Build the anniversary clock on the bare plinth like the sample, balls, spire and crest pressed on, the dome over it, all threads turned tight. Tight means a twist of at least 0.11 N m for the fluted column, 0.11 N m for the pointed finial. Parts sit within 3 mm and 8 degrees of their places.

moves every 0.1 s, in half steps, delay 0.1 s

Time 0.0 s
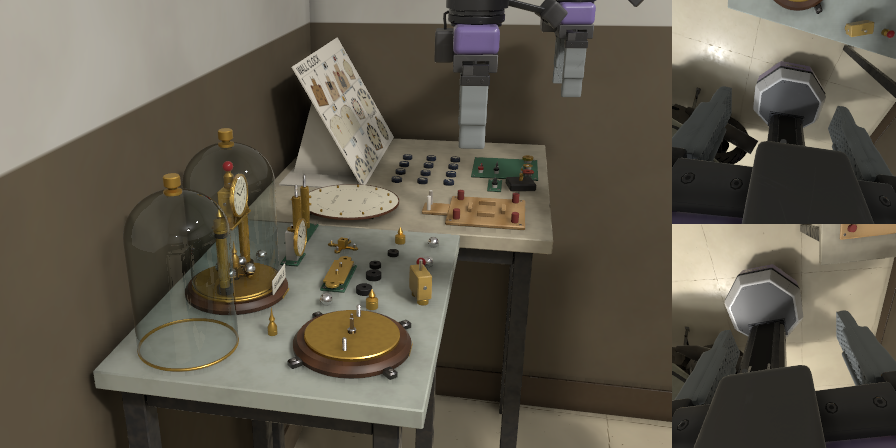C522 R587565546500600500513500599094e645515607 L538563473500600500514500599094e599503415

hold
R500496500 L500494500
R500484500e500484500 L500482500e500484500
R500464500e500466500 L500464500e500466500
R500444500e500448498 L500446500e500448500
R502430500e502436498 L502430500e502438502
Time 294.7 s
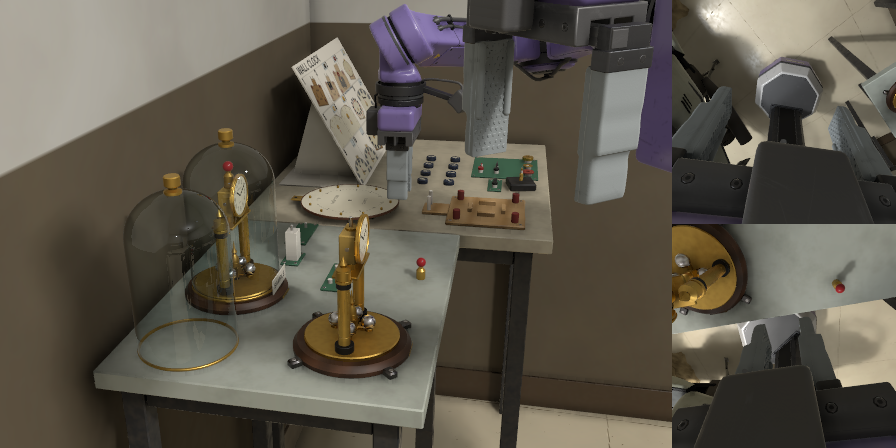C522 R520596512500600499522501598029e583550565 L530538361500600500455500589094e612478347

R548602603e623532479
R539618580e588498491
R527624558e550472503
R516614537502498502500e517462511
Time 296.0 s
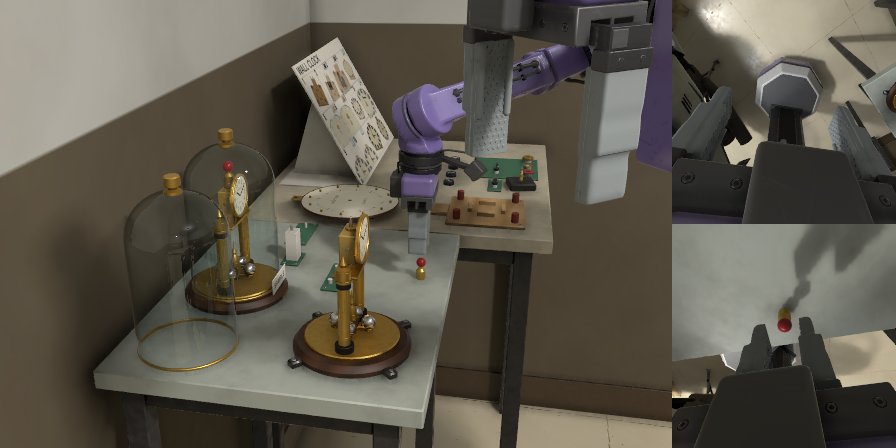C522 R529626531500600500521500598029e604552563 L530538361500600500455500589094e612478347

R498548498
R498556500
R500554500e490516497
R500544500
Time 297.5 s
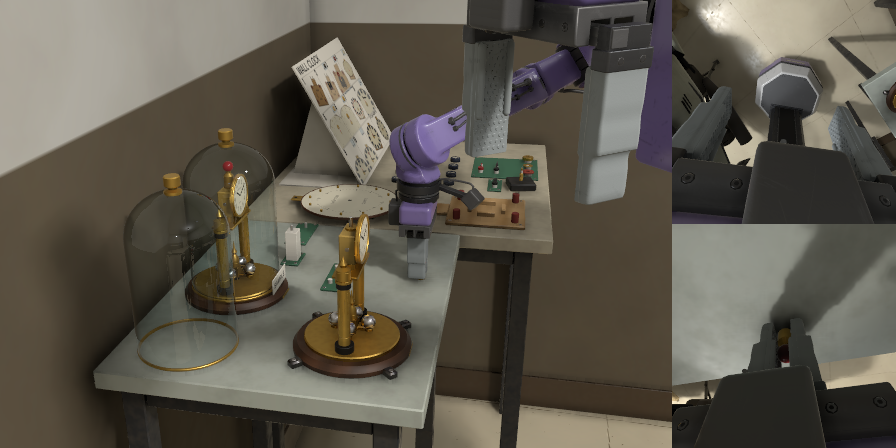C522 R529637531501600501522499598014e601554563 L530538361500600500455500589094e612478347

R495422488e506480506
R489400477e497474510
R475388455e469474512
R466388434
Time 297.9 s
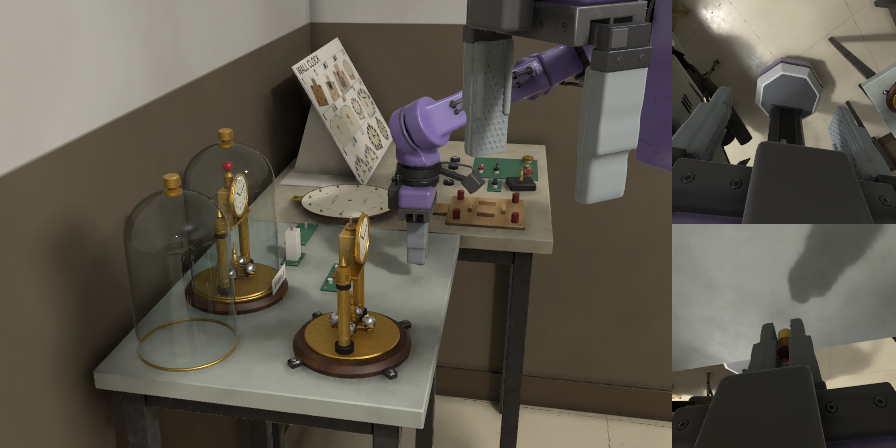C522 R528630530500600500522500598014e602552564 L530538361500600500455500589094e612478347

R455398414
R448408403
R444416395
R444418393
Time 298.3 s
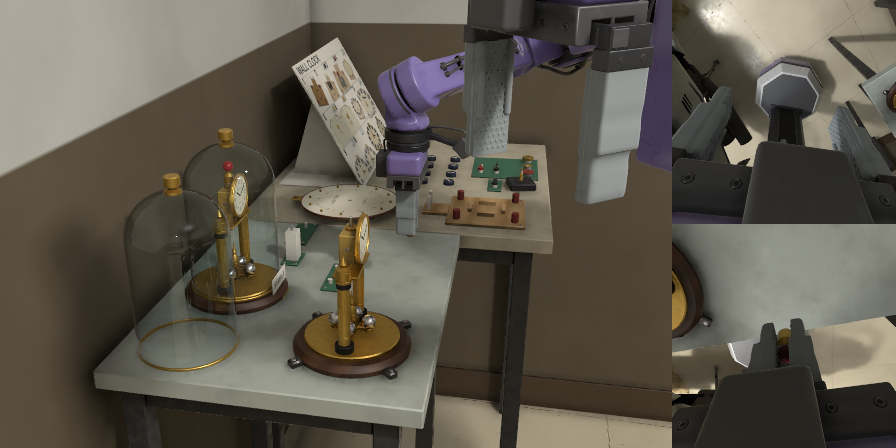C522 R522612519501600501522499598014e590547566 L530538361500600500455500589094e612478347

R444418391
R444418391
R444418391
R444420391
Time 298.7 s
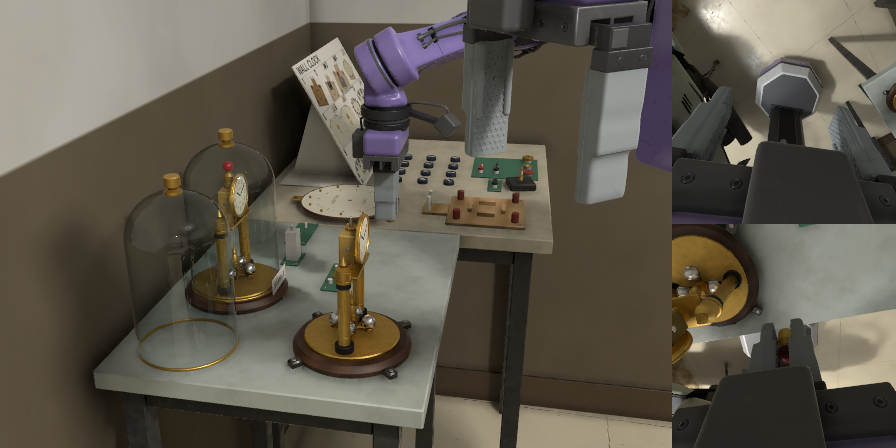C522 R514600503501600501522499598014e569539564 L530538361500600500455500589094e612478347

R446422395
R450430403
R457448418
R466470436
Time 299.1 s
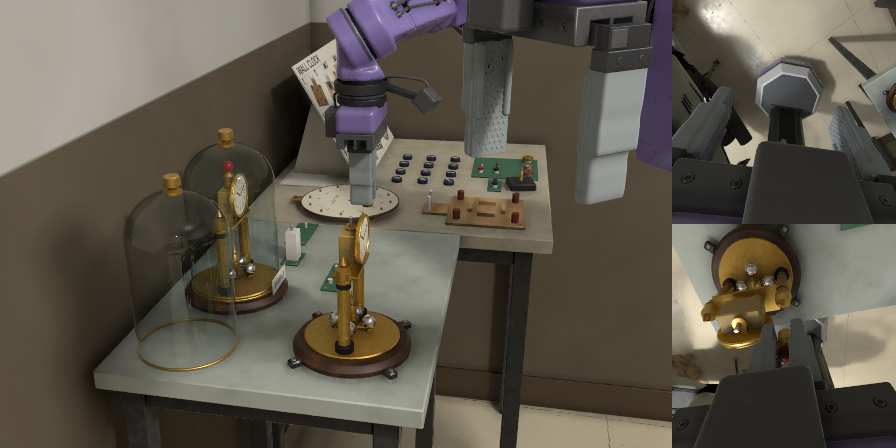C522 R505588487501600501522499598014e551530556 L530538360500600500455500589094e612478347

R478502459
R489524477
R495528490
hold
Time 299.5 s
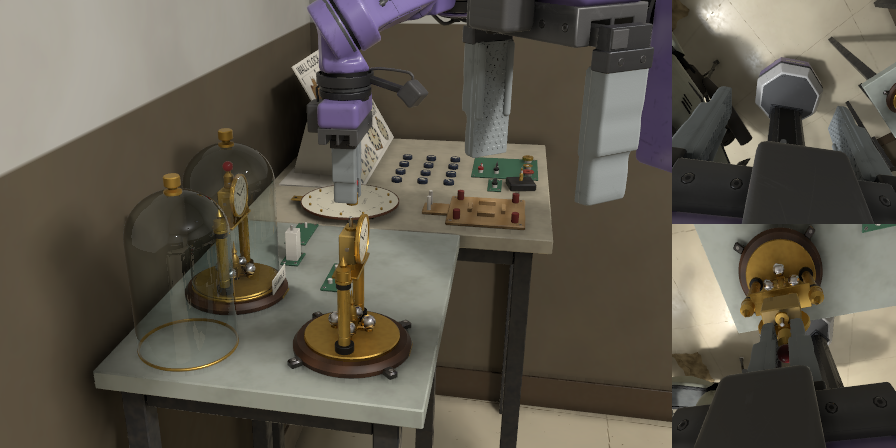C522 R500586478501600501522499598014e543525550 L530538360500600500455500589094e612478347

R500508500
hold
hold
hold
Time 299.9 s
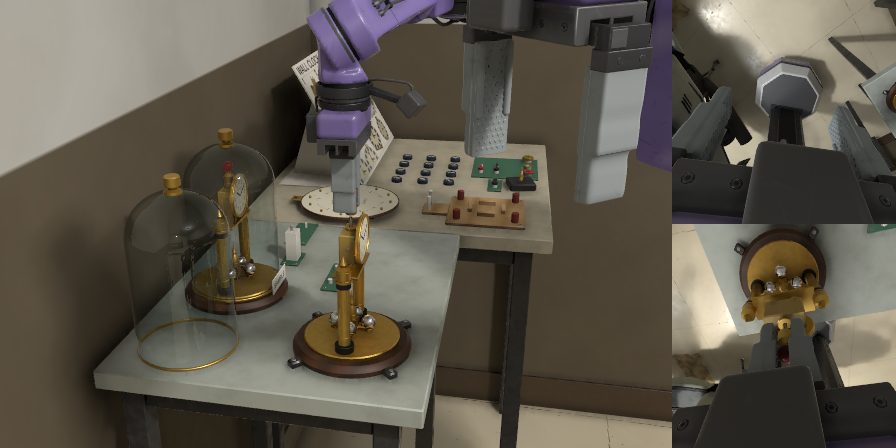C522 R500588478501600501522499598014e543525550 L530538361500600500455500589094e612478347

R500504500
R500508500500498500500
R500512500
R500512500
R500510500
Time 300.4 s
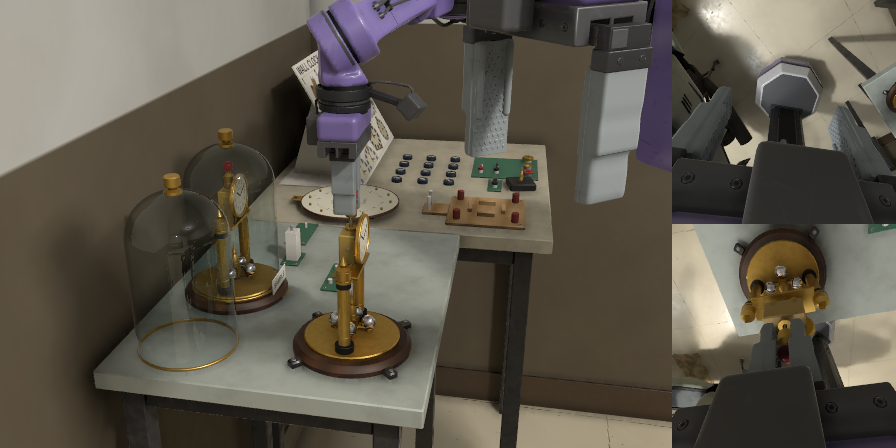C522 R500589478501600501521499598014e543525549 L530538361500600500455500589094e612478347

hold
hold
hold
hold
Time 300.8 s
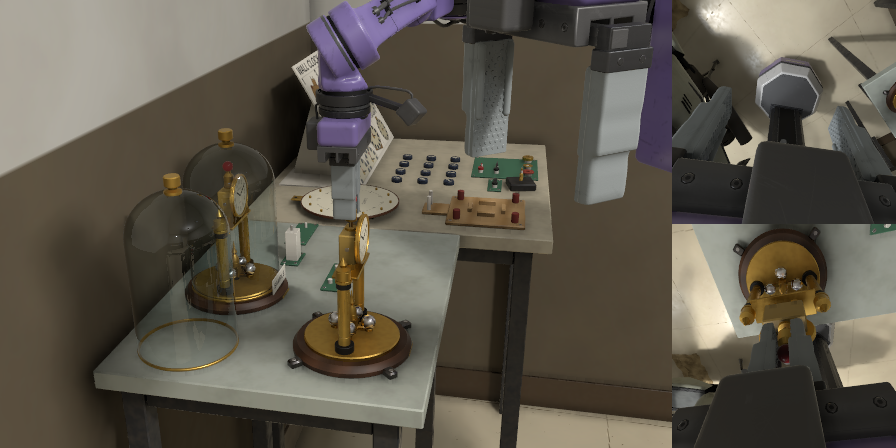C522 R500590478501600501521499598014e543526549 L530538361500600500455500589094e612478347

R500508500
R500514500500500500510
R500514500
hold
R500504500
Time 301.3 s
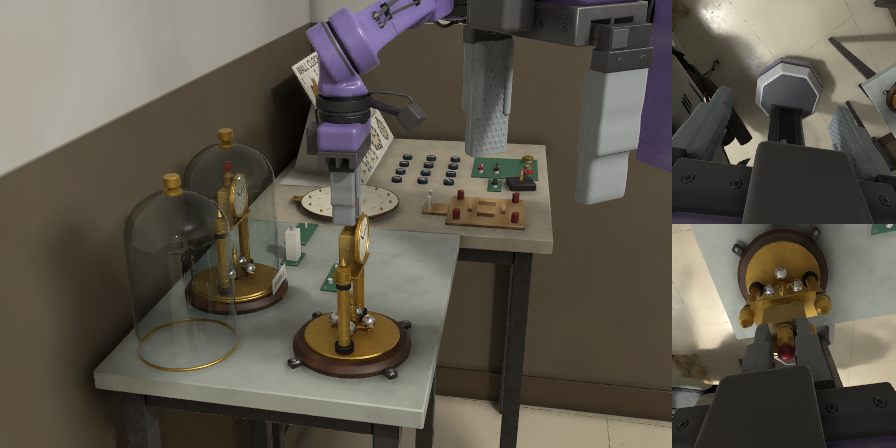C522 R500592478501600501521499598024e542526549 L530538360500600500455500589094e612478347

hold
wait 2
R500484500
R500468500
R500452500
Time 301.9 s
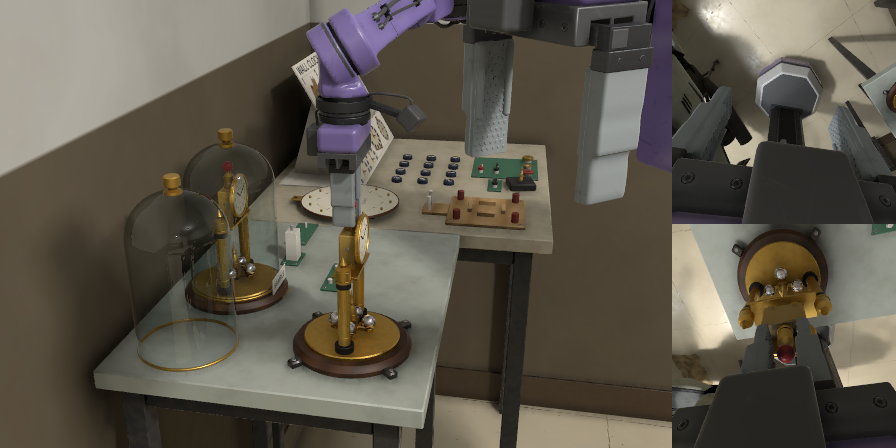C522 R500592478501600501521499598024e542526549 L530538361500600500455500589094e612478347

R502446500
R506456500
R510470497
R510484497500500500500
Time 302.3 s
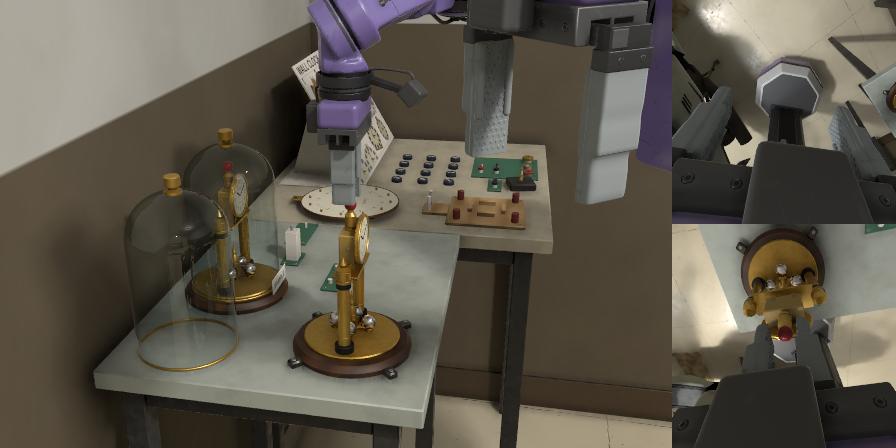C522 R501584478500600500521499598024e543525550 L530538360500600500455500589094e612478347

hold
hold
R500500500500500500476
R500500500
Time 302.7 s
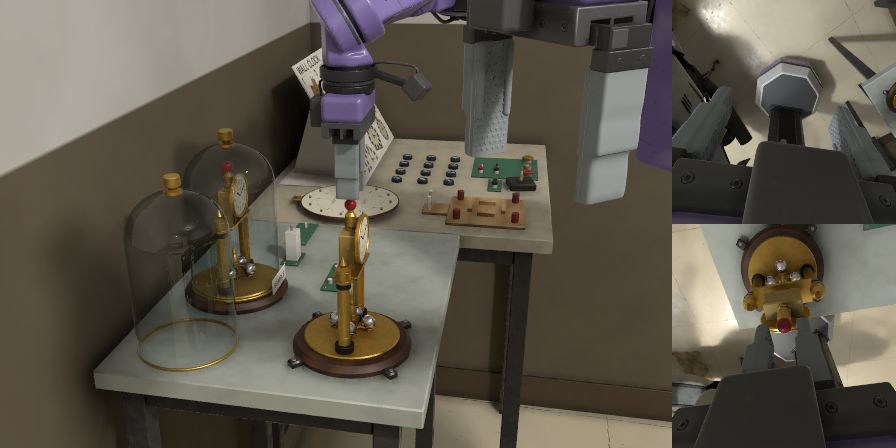C522 R502583478500600500521500598024e544524550 L530538361500600500455500589094e612478347

hold
hold
R500502500
R500510500
R500522500
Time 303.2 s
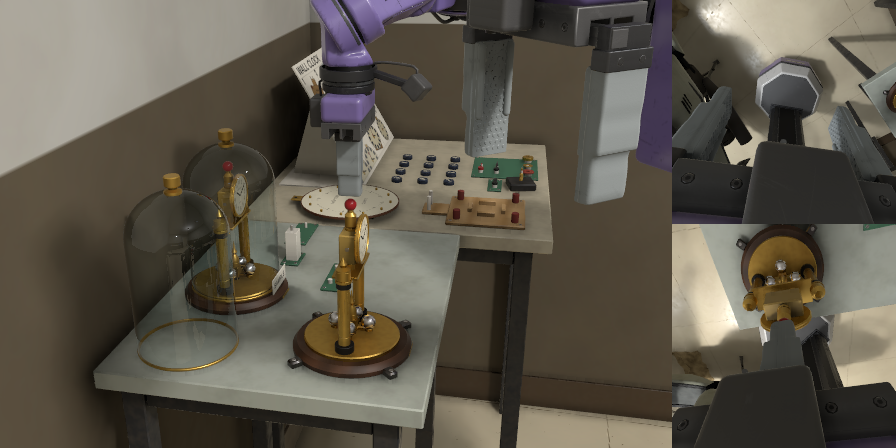C522 R501583478500600500521500598000e544524550 L530538361500600500455500589094e612478347

R500530500
R500534500
R502530502
hold
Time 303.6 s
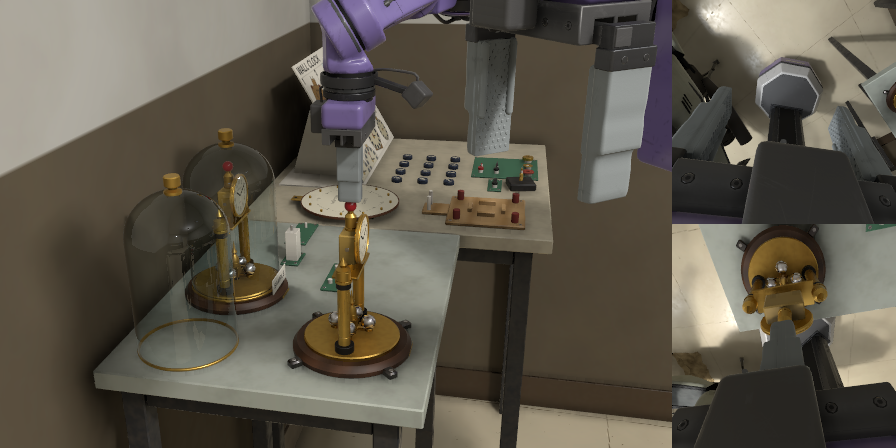C522 R502585478500600500521500598000e543525550 L530538360500600500455500589094e612478347

R500528502
hold
hold
hold
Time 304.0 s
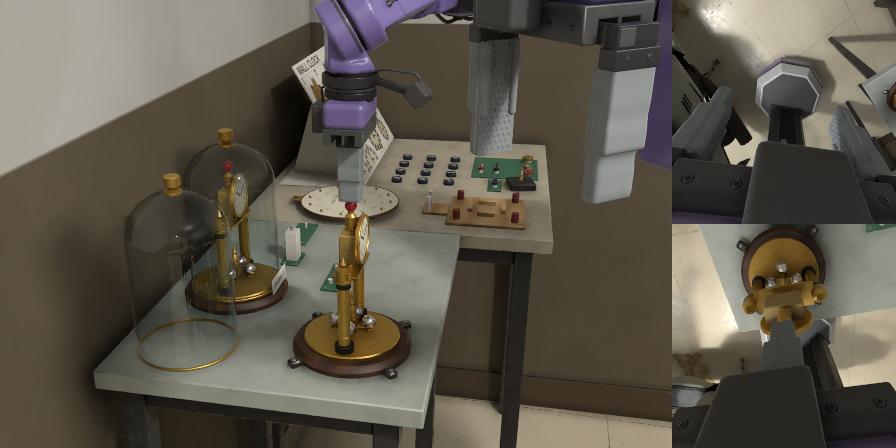C522 R502585478499600500521500598000e543525550 L531538360500600500455500589094e612478347

R500508502
R498484502
R492448500
R478414501
R456396501
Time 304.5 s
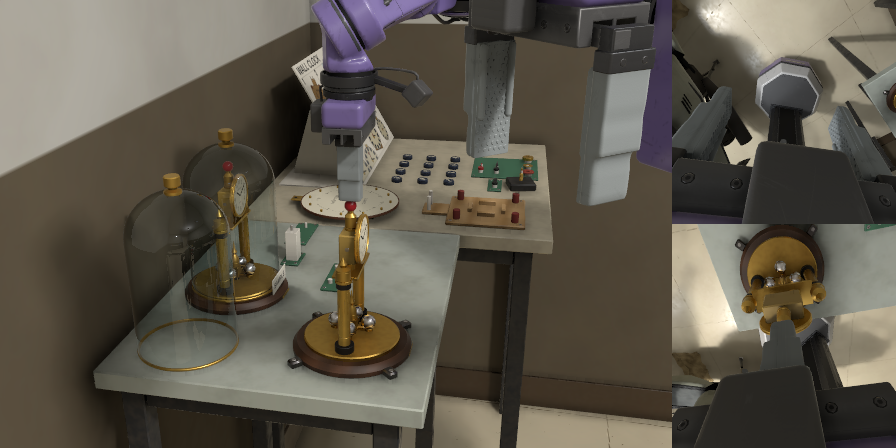C522 R501584478500600501521499598000e543525550 L530538360500600500455500589094e612478347

R432406502500500500540
R400430502
R376456503e455468445
R362474504e450472435
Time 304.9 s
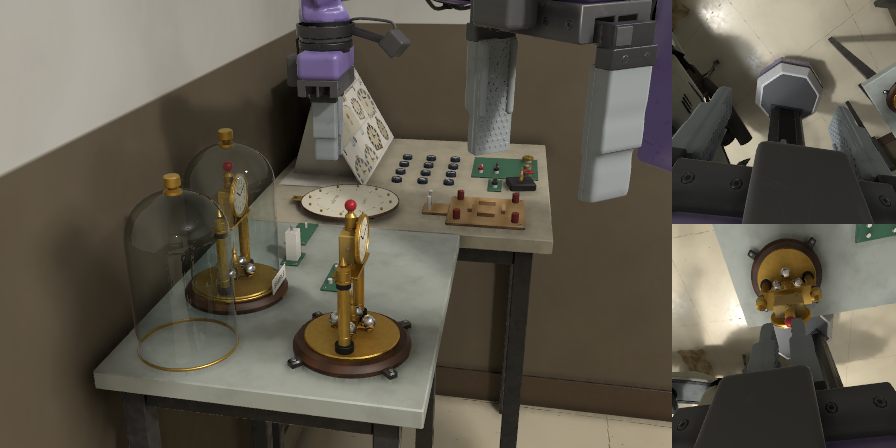C522 R493569478500600500521500598031e540519546 L530538360500600500455500589094e612478347

R358482504e448480427
R358484504500500502500e447482419
R360484504e447486409
R362488504e446492399
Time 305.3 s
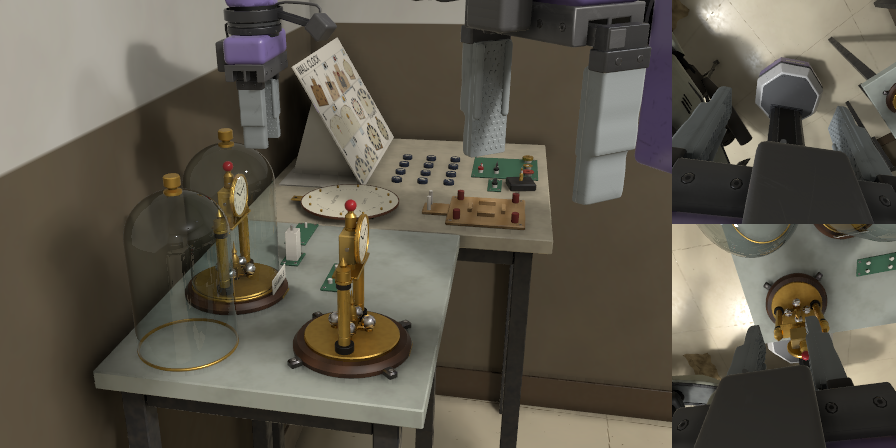C522 R472565479502600500521499598040e532515536 L530538361500600500455500589094e612478347

R366496504
R386514503
R410534503
R442550503
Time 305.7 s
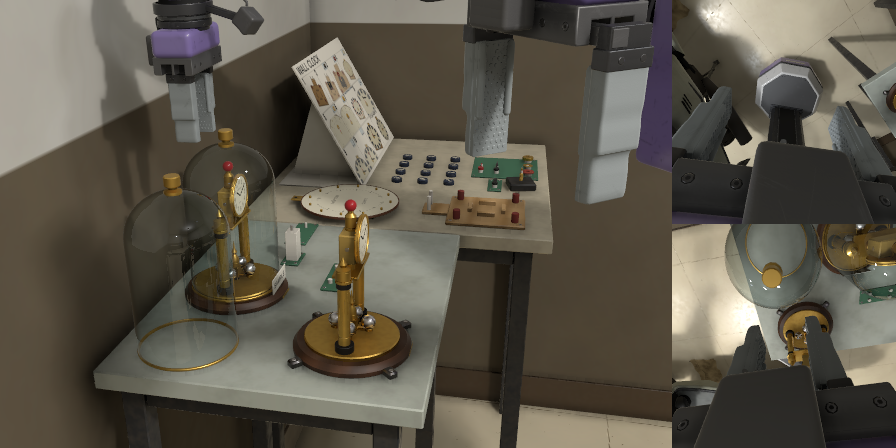C522 R451564480502600500521499598040e524514520 L530538360500600500455500589094e612478347

R468556502
R486544503
hold
hold
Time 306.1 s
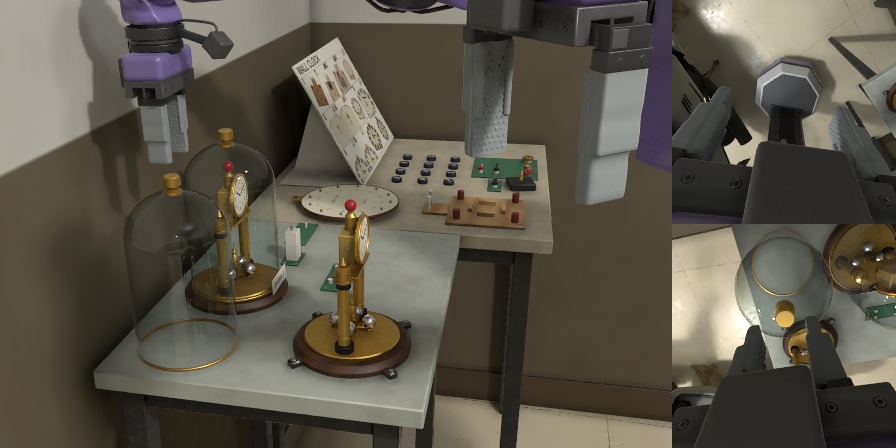C522 R444571480501600500521499598040e521518512 L530538360500600500455500589094e612478347

R500504500
hold
hold
R502516500
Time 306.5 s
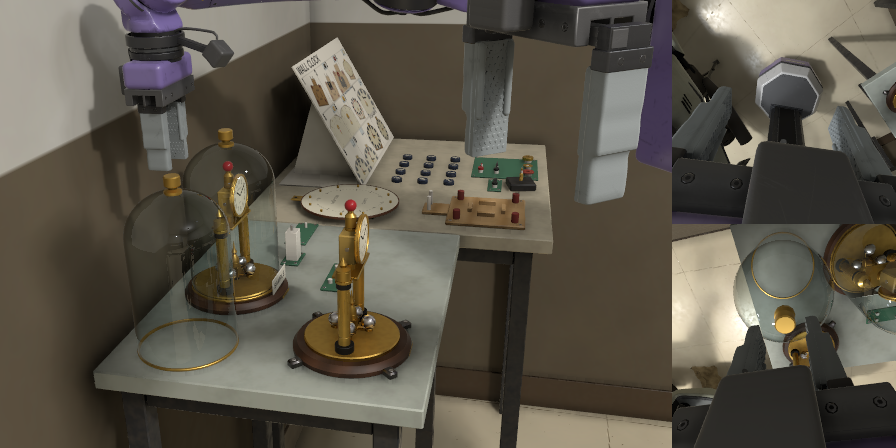C522 R444573480500600500521500598040e521518512 L530538360500600500455500589094e612478347

R504532502498500502500
R504544502
R502546502
R502534500
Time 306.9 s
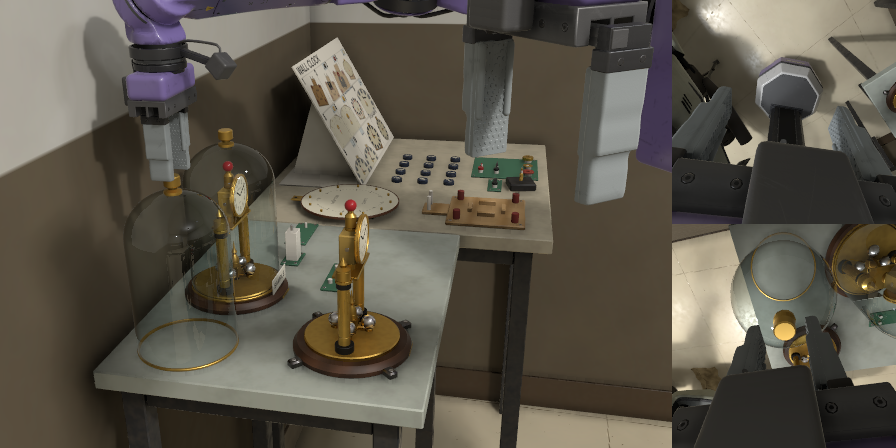C522 R444577480500600500521500598040e521519514 L530538360500600500455500589094e612478347

hold
hold
R500500500500500500460
hold
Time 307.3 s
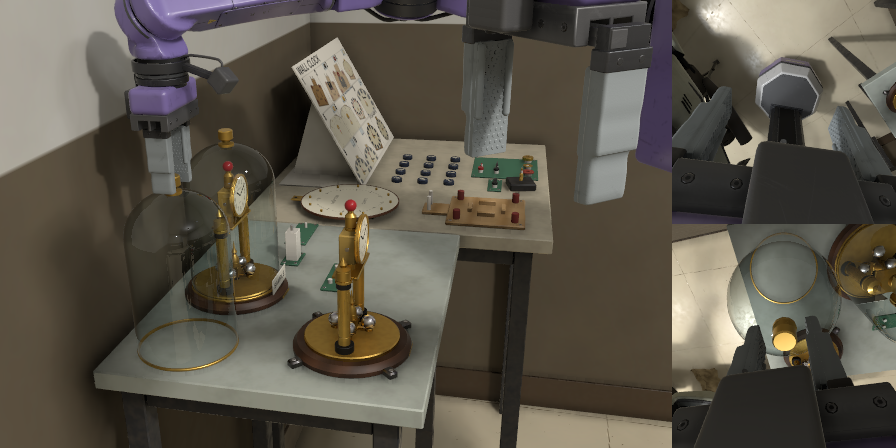C522 R444581480499600500521500598040e521520514 L530538360500600500455500589094e612478347

hold
R500500500
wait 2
R500478500e498498498
R500452500e500490498
R502418500
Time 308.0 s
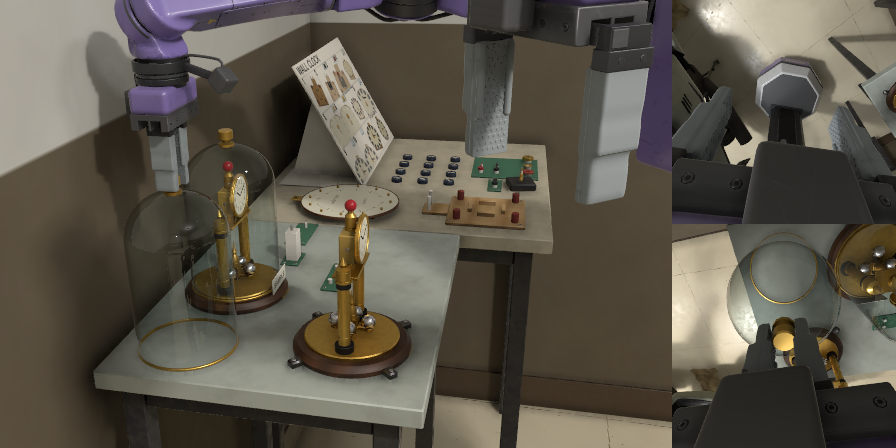C522 R444580480500600500521500598021e521521514 L530538360500600500455500589094e612478347

R506392500
R516374497
R524368499
R538368498
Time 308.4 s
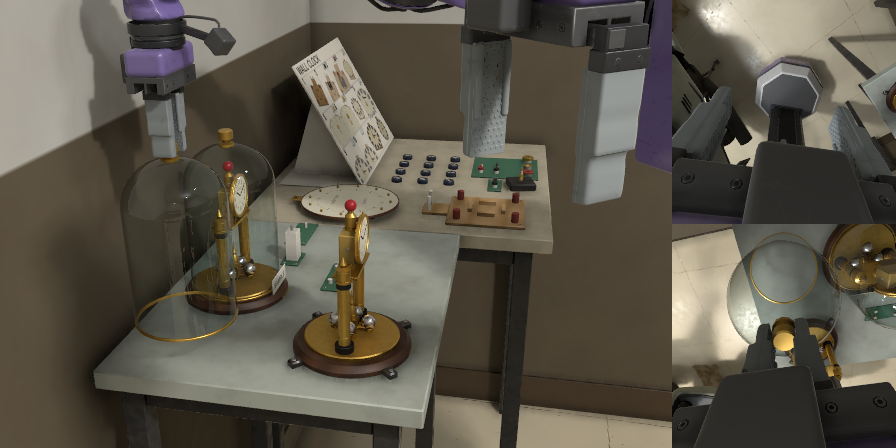C522 R445567480500600500521500598021e522516514 L530538361500600500455500589094e612478347

R548372499e522452527
R562380498
R576388498
R588398497
